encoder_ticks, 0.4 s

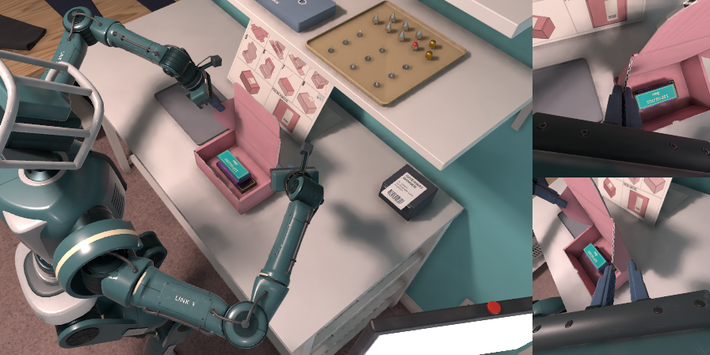R joints 77 56 -66 94 115 -61 -31, 538 -163 1016, 26 75 -61, 91 -40 -11, 20. L joints 111 48 -104 112 83 -64 45, 513 150 989, 46 -19 -87, -38 -93 0, 2. Torso joints 331. Base. Camera 121 -731 1965, 31 49 -81, 85 -53 0
2925,2681,1302,3119,3352,1353,1694,20,3312,2590,866,3321,2993,1317,2562,2,331,0,0,2048

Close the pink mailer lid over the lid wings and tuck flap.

2837,2591,1383,2918,3514,1274,1384,38,3312,2590,866,3321,2993,1316,2562,0,331,0,0,2048
